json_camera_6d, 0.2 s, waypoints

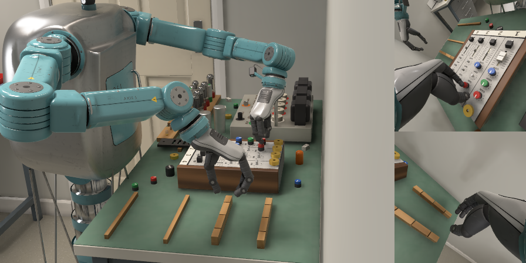R 65 119 1104, 5 93 36, 97 3 -24, 30, tips 15 24 124, 24 69 126, 6 69 125. L 182 16 1437, 15 87 48, 51 -48 71, 9, tips 15 -28 124, 16 -61 124, 7 -43 74. Base. Camera 643, -6 -93 -36
{"right": {"position": [0.065, 0.119, 1.104], "rotation": [0.232, -0.361, 0.903, 0.971, 0.035, -0.235], "gripper": 0.030, "thumb": [0.015, 0.024, 0.124], "index": [0.024, 0.069, 0.126], "middle": [0.006, 0.069, 0.125]}, "left": {"position": [0.182, 0.016, 1.437], "rotation": [-0.846, -0.139, 0.515, 0.512, -0.481, 0.712], "gripper": 0.009, "thumb": [0.015, -0.028, 0.124], "index": [0.016, -0.061, 0.124], "middle": [0.007, -0.043, 0.074]}, "base": [0.000, 0.000, 0.000]}

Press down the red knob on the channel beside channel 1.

{"right": {"position": [0.066, 0.120, 1.104], "rotation": [0.232, -0.361, 0.903, 0.971, 0.036, -0.235], "gripper": 0.030, "thumb": [0.015, 0.024, 0.124], "index": [0.024, 0.070, 0.126], "middle": [0.007, 0.069, 0.125]}, "left": {"position": [0.185, 0.029, 1.444], "rotation": [-0.847, -0.143, 0.512, 0.510, -0.490, 0.707], "gripper": 0.012, "thumb": [0.016, -0.028, 0.124], "index": [0.015, -0.068, 0.126], "middle": [0.007, -0.043, 0.074]}, "base": [0.000, 0.000, 0.000]}
